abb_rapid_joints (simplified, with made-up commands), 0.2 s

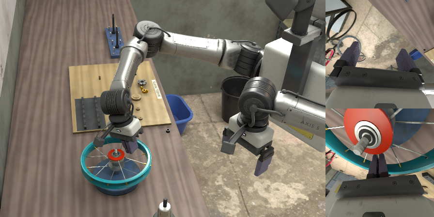R joints 105 43 -111 87 -62 80 21, 562 -240 935, -17 22 -96, 27 -93 -26, 2. L joints 122 32 -98 94 118 -97 62, 500 136 1140, 0 0 -100, 0 -100 0, 94. Torso joints 223. Base. Camera 1157 561 1830, -54 -60 -60, -77 64 5
T_ROB_R: MoveAbsJ [105.4,42.7,-111.0,86.9,-61.7,79.8,21.1], v10, fine, tool0;
T_ROB_R: g_MoveTo 2.5;
T_ROB_L: MoveAbsJ [122.4,31.9,-98.1,94.0,118.0,-97.4,62.0], v10, fine, tool0;
T_ROB_L: g_MoveTo 94.0;
Set_torso [222.6];
Set_base [0.0,0.0,0.0];

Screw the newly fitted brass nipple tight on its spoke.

T_ROB_R: MoveAbsJ [97.4,46.1,-103.1,80.6,-48.0,80.4,5.2], v200, fine, tool0;
T_ROB_R: g_MoveTo 3.6;
T_ROB_L: MoveAbsJ [122.4,32.0,-98.1,94.0,118.0,-97.4,61.9], v10, fine, tool0;
Set_base [-0.1,-0.1,0.0];
